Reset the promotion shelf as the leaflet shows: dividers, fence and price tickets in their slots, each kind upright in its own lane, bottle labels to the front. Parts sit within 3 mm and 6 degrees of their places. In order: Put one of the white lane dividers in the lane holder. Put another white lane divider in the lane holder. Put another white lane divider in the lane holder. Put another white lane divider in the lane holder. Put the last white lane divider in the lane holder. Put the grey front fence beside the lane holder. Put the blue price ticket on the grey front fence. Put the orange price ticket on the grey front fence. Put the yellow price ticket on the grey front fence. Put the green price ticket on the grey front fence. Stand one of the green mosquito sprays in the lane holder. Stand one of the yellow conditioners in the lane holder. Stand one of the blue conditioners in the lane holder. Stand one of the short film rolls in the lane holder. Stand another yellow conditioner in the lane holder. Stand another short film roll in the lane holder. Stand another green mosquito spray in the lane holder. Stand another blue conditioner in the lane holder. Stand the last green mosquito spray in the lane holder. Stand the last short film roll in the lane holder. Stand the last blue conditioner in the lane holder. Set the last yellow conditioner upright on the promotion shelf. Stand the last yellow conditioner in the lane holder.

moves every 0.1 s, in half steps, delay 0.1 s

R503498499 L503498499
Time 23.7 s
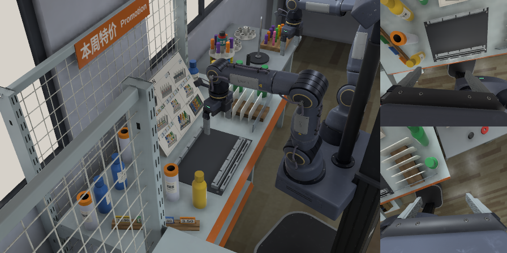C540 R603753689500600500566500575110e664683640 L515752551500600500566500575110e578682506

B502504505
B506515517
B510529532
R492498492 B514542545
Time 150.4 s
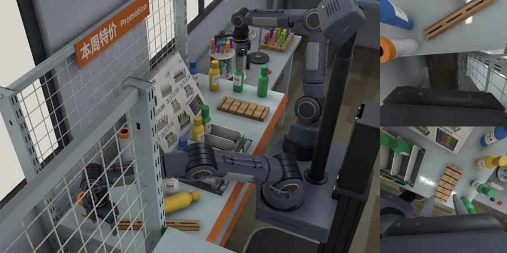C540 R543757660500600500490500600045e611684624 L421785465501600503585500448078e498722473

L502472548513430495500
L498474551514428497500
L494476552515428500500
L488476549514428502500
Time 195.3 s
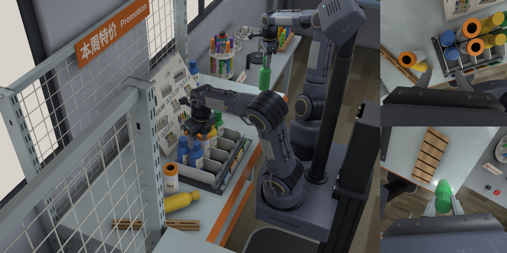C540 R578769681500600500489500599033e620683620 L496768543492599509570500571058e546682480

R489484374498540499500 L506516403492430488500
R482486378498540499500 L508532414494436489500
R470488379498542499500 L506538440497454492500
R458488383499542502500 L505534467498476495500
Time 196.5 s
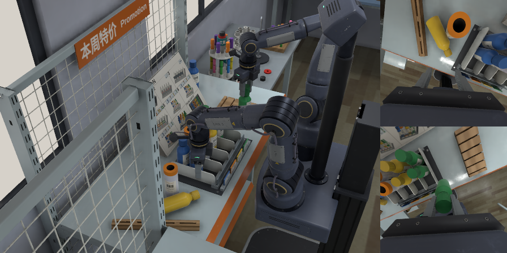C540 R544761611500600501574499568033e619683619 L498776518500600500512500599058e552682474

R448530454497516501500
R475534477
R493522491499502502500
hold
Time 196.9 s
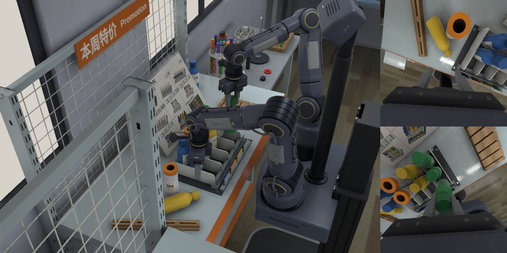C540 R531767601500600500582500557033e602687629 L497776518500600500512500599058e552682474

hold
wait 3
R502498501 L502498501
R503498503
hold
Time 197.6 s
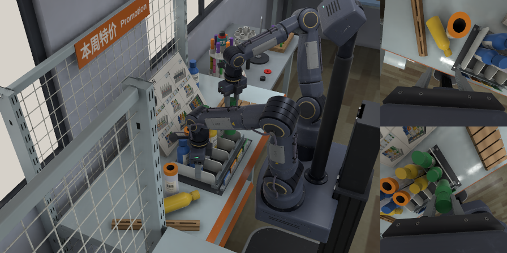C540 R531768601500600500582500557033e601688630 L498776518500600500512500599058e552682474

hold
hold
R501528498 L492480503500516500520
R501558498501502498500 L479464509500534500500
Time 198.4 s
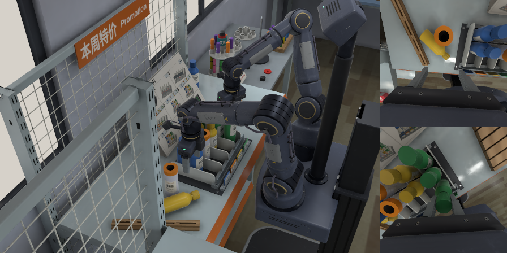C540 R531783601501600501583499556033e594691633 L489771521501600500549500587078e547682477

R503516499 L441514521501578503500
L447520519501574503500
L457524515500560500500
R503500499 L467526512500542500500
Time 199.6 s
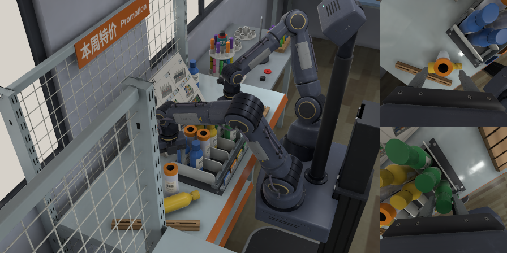C540 R531788601501600500583499556045e592692633 L471779527500600500596500528078e529687486

L502548501
L503528499
L503508499500500500500
hold
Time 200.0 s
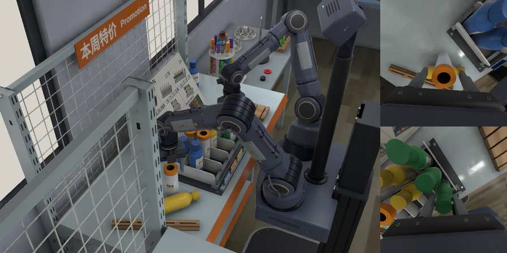C540 R531788601501600500583499556045e592692633 L471789528500600500596500529078e524690488

L503498499500500500460
L503498499500500500460
L502498501500500500460
L502498501500500500460
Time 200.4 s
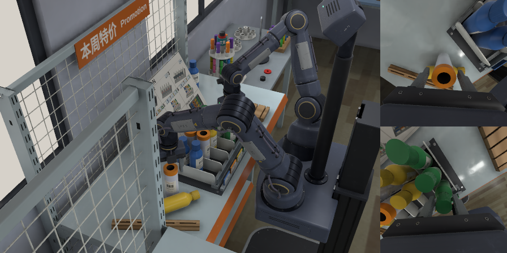C540 R531788601501600500583499556045e592692633 L471789528500600500596500529063e524690488

L501498498500500500460
L501498498500500500490
L503498499500500500490
L502498501500500500490
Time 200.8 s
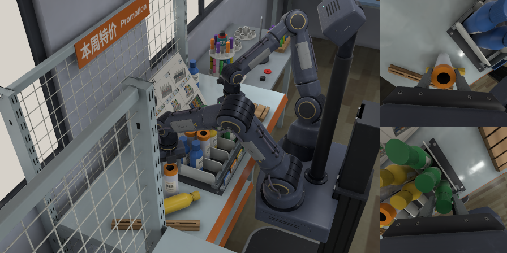C540 R531788601501600500583499556045e592692633 L471789528501600500596499529052e524690488

hold
hold
hold
L503498499
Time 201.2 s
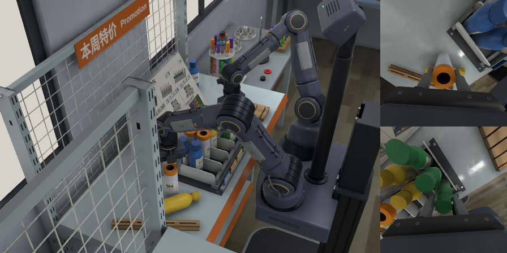C540 R531788601501600500583499556045e592692633 L471789528501600500596499529052e524690488

hold
hold
hold
hold
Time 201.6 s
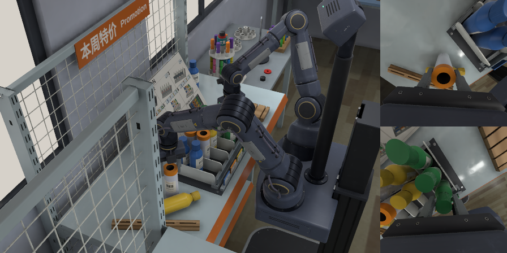C540 R531788601501600500583499556045e592692633 L471789528501600500596499529052e524690488

R502472501 L503470499
R501442503499500502513 L503440499
R499416508501500503500e540484488 L504408500
R495402522e540486488 L511390500
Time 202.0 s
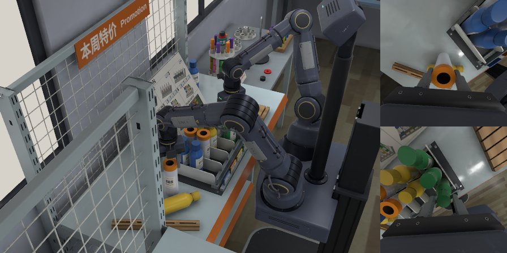C540 R531779602500600500583500556045e595690632 L471781527501600500596499529052e527688487

R486408548506500502500e532488490 L523382501500492500500
R478426573508498506500e521494496 L537384500500480500500
R472452594508498506500 L559398499500460500500
R466476607508498506500 L581418499500442500500
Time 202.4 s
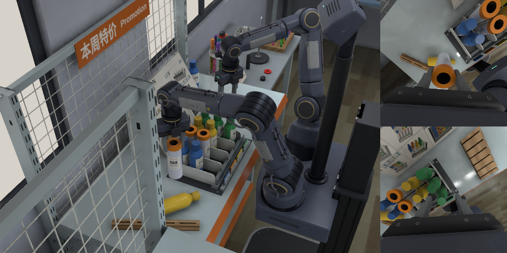C540 R527761614497600505582500557058e603687630 L477756528500600500592500539052e537684482

R464492617510498506500 L602444499500430500500
R463500619510498506500 L616468503500428500500
R465504615510498506500 L615482520499430497500
R465506615510498508500 L603486545499432497500
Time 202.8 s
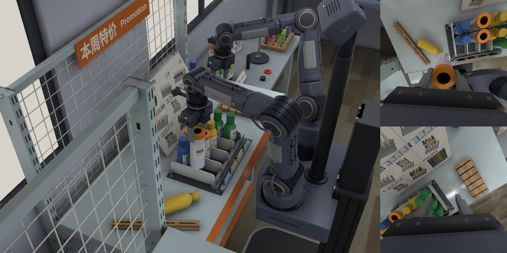C540 R519759639493599511581500558058e601690634 L499745528499600500561500579052e553682474

R462508618510498508500 L581488575501430498500
R463508615510500506500e472534536 L554492598501432498500
R463506615512500507500e471536538 L532500611501440498500
R464506617511498509500 L517512615500448500500
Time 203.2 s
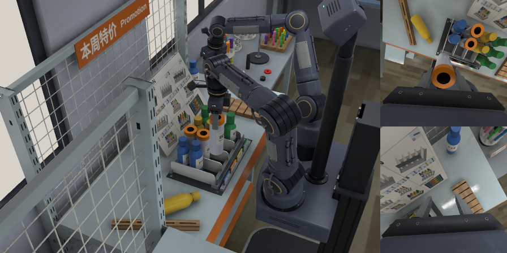C540 R511761662488598517581500559058e596696641 L513743543500600500520500598052e552682475

R463506615510498508500 L512538602502468501500
R464510613510498508500 L507566581
R461516609510498508500 L504588554e457512551
R463526606510498506500 L503596529
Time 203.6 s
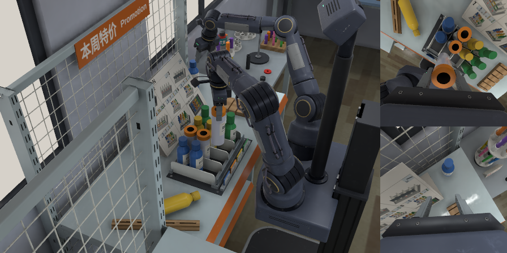C540 R503763687482596523580500560058e588705648 L516751565500600500495500600052e540682491

R461542594510498506500 L501582513
R465552579508500506500 L501558503
R476550548505500504500 L502528496500500500500
R483540525 L502508496
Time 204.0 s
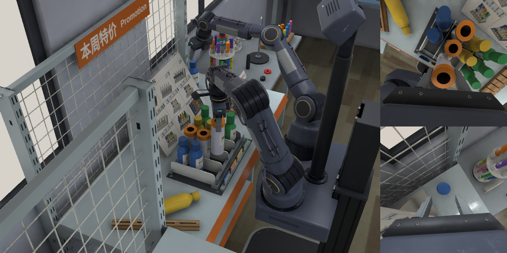C540 R495773710478594528579500561058e577718654 L516769569500600500495500600052e535684497

R492520508
hold
R502498496502500501500
hold
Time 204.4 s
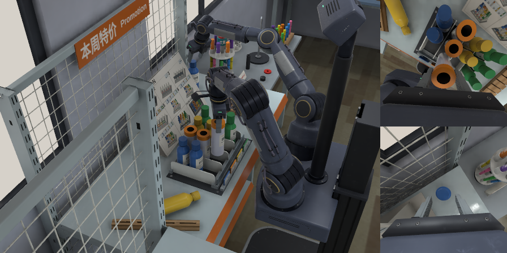C540 R493777712478593529579500561058e574723655 L516769569500600500495500600052e535684498

R501498498
hold
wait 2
R502496494
R500496494 L502498496
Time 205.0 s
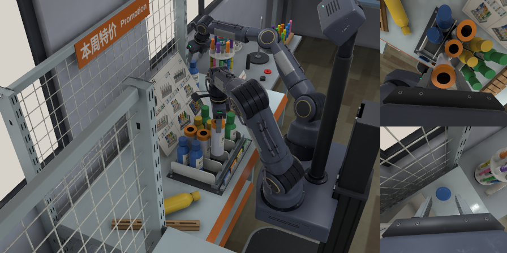C540 R493777712478593529579500561058e574723655 L516769569500600500495500600052e535684498

hold
hold
hold
R496520505 L499528497
R491542511 L497558497
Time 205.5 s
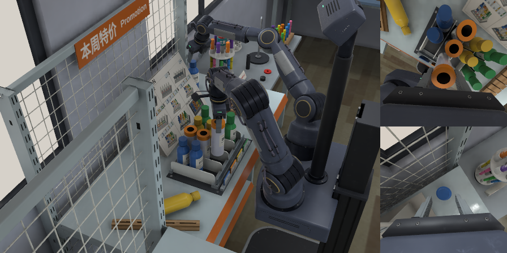C540 R493777712478593529579500561058e574722655 L516769569500600500495500600052e535684497

R489550515 L497572497
R491540511 L499568497
R496522505 L502552496
R500506500 L502536496
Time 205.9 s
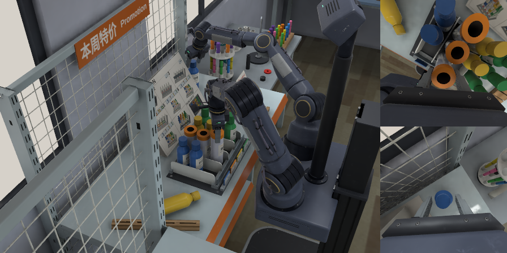C540 R491787715478593529579500561058e571728657 L515783569500600500495500600052e530686502

L501516498
L502504496
hold
R501498498500500500460 L501500498500500500513
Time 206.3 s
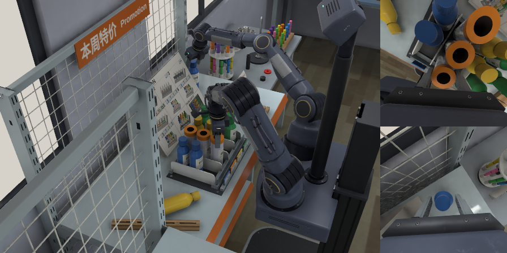C540 R491788715478593529579500561058e570729657 L515788569500600500495500600052e529687504

R502498496500500500460
R502498496500500500460
R501498498502500501460
R501498498502500501460
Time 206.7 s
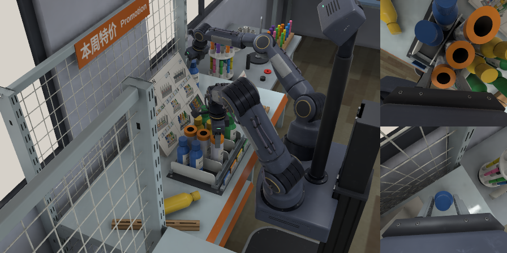C540 R491788715478593529579500561042e570729657 L515788569500600500495500600058e529687505

R503498497500500500490
R503498499500500500490
R501498498500500500490
hold
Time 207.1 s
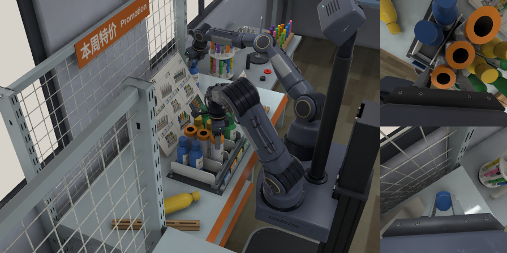C540 R490788715477593529579500561034e571729657 L515789569500600500495500600065e529687505

R502498496
hold
hold
hold
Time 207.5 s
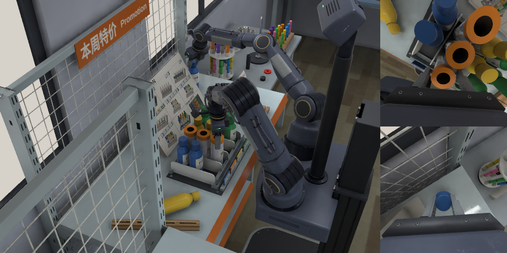C540 R490788715477593530579500561034e571729657 L515789569500600500495500600065e529687505

R501470498 L502470496
R502438496 L498440495
R504402491 L491422481
R510384482e494472482 L477420462
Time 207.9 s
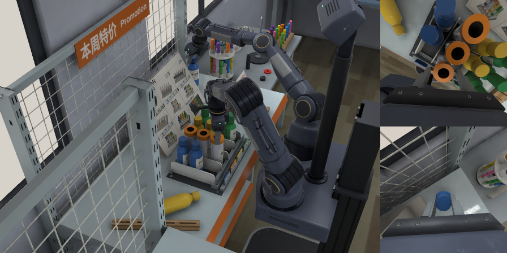C540 R491780715478593529579500561034e570728656 L515780568500600500495500600065e531685502

R516380468 L457434437
R524384454 L440448414
R531394437 L433462401
R538404425 L427472394
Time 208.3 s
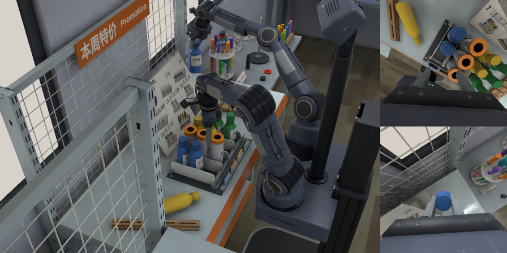C540 R494755708477593529579500561034e572718651 L504767554500600500495500600065e538683489

R544420414 L428476396
R550430406 L426476396
R552440400 L428476396
R554448397 L428478396
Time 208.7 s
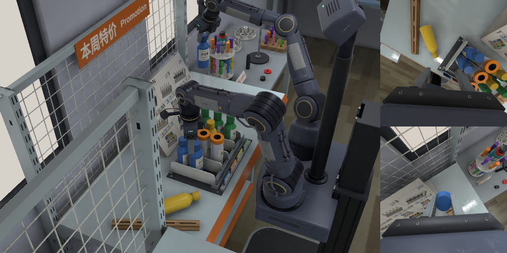C540 R504738689477593530579500561034e587701644 L488761531501600500495500600065e543683480

R553458394498498499500e566456460 L432480402
R550462391498496499500 L436482410
R546462389500492500500 L450488432
R540460389500486500500 L470494453
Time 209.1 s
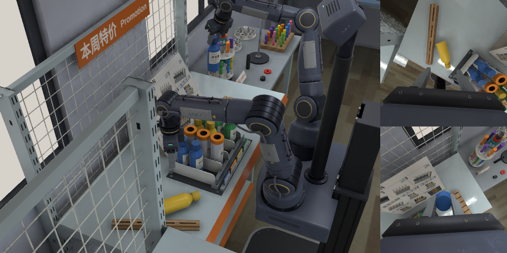C540 R514730669477593529578500562034e603690634 L474757512501600500495500600065e543683477

R532460386498480499500 L486498477
R525462383498478499500 L496500494
R517460381500478500500
R512460382500478500500
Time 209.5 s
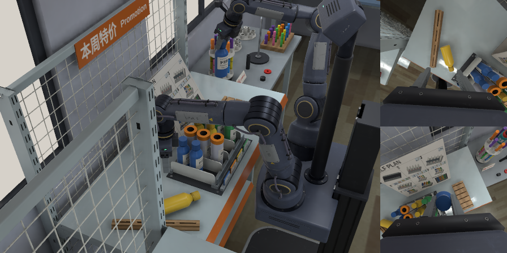C540 R521721641473593525568500573034e613684624 L470757506501600500495500600065e541684477

R505460379499478502500
R499460378499478502500
R490460379500478500500
R483462378500478500500e430506512
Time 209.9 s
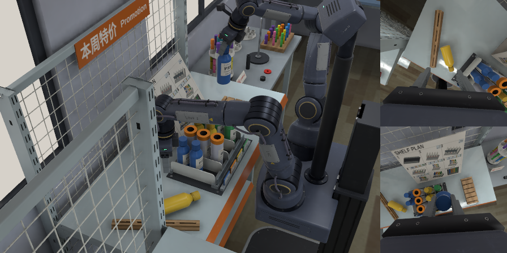C540 R522712614469593521555500584034e613683622 L470757506500600500495500600065e541684477

R477464384499478502500e418508505
R473468383497478501500
R471482382498478499500
R472500384500478500500
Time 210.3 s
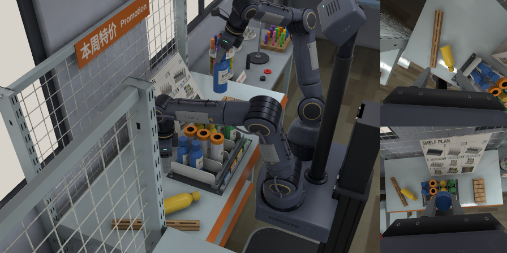C540 R516705588466593515540500592034e595685622 L470757506500600500495500600065e541684477

R474526390499478502500
R475552399499478502500
R481578421500480500500e456514490
R486598436500484500500e462516502
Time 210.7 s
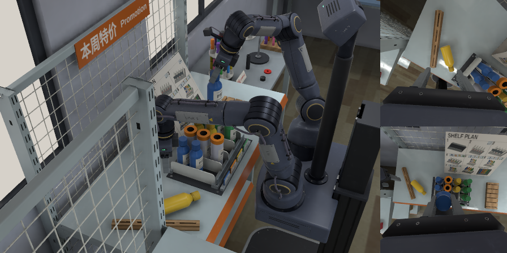C540 R510711567464593510527500596034e581686614 L470757506500600500495500600065e541684477

R490610452500490500500e470516505
R495614465e474516504
R497620477498498499500e474516506
R499620487e474518506
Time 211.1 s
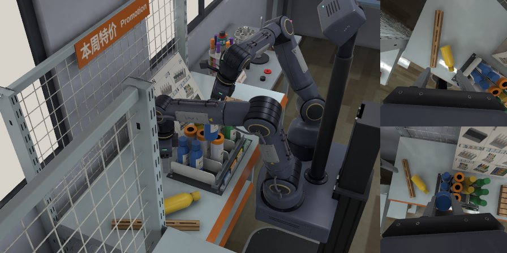C540 R507738554463593507519500598034e573690614 L470757506500600500495500600065e541684477

R500612494e472518506
R503604497e471518503
R504582500e476516501
R504554502
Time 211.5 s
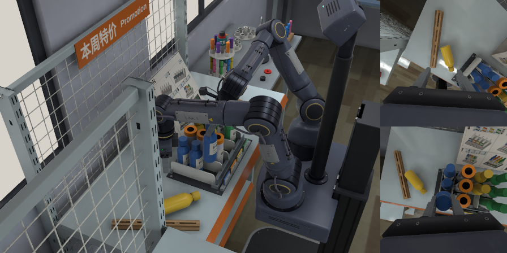C540 R506763552463593507518500598034e567693615 L470757506500600500495500600065e541684477

R503526503
hold
hold
hold
hold
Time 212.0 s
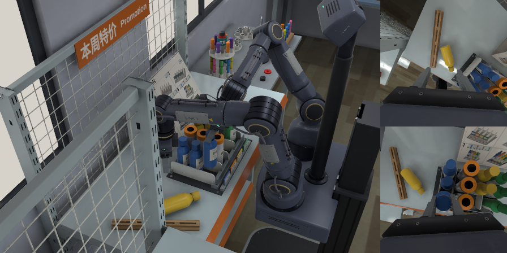C540 R506768552464593507518500598034e565695615 L470757506500600500495500600065e542684477

hold
R504498502 L504498502
R505498504 L505496504
hold
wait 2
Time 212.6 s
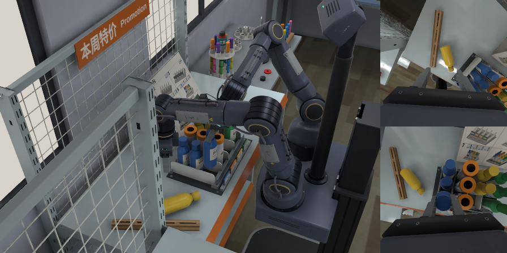C540 R507768553464593507518500598034e565695615 L470757506500600500495500600065e542684477

R502528501
R501558503501500503500
R501568503
R504564500e469522496
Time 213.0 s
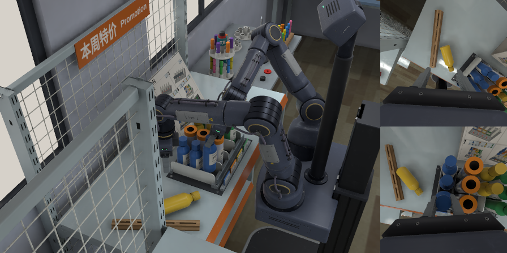C540 R506777553462592507518500598034e563696615 L470757506500600500495500600065e542684477

R504550500e473520497
R504534502500500500512
R502516501
R502502501
